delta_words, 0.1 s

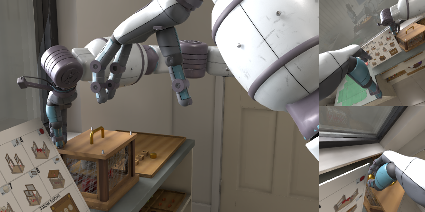R -287 354 1086, 1 100 -4, -23 4 97, 18, tips 21 40 153, 34 77 154, 9 79 154. L -26 133 665, 0 100 -1, 94 0 -33, 119, tips 21 14 152, 30 -130 154, 6 -130 154. Base. Camera 543, 0 23 97, 100 0 0

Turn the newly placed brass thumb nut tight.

R up 2 ccw 2 close 14t501501499i500500499m500500499 L right 0 B500500500
